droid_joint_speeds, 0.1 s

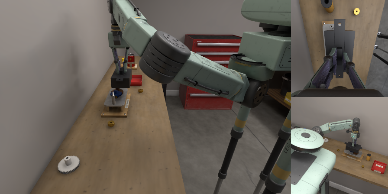R joints -31 111 70 94 -113 -107 20, 673 -166 184, 0 0 -100, -100 0 0, 13. Torso joints 609. Base. Camera 570 534 406, 0 -89 -46, -100 0 1

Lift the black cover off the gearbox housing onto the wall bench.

[-0.25, -0.15, 0.01, 0.78, -0.05, 0.29, -0.44, 0.94, 0.002, 0.000, 0.000, 0.00]
